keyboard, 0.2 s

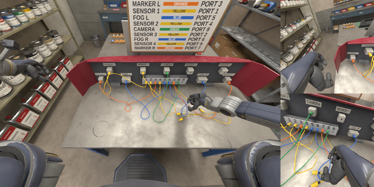R 304 546 327, -40 92 3, 25 8 96, 16, tips 17 25 106, 17 68 108, 6 43 74, -10 40 66, -22 39 59. L -446 332 365, 32 93 19, 50 0 -87, 15, tips 18 -26 106, 17 -69 107, 6 -44 74, -10 -41 66, -22 -40 59. Base. Head 0 52. Camera 1436, 0 79 61, 100 0 0

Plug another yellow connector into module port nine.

R> a1 f15 s14 i3 q7 l1 x1
